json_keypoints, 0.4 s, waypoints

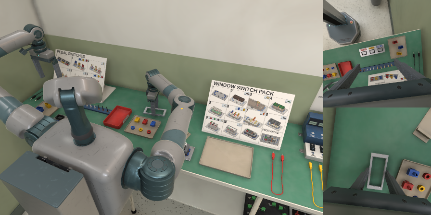R 707 98 16, 0 0 -100, -98 -19 0, 59. L 436 588 300, 0 0 -100, 0 100 0, 128. Base. Camera -295 -442 992, 69 34 -64, 42 -91 -3
{"right": {"points": [707.0, 98.5, 135.7, 746.1, 106.1, 15.8, 668.5, 90.9, 15.6]}, "left": {"points": [436.5, 588.2, 420.4, 436.2, 662.0, 300.3, 436.2, 514.0, 300.5]}, "base": [0.0, 0.0, 0.000]}

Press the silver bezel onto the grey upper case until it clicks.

{"right": {"points": [683.2, 74.8, 201.1, 718.1, 81.2, 81.3, 649.5, 68.3, 81.0]}, "left": {"points": [436.2, 588.2, 420.4, 436.1, 662.1, 300.3, 436.0, 514.1, 300.4]}}
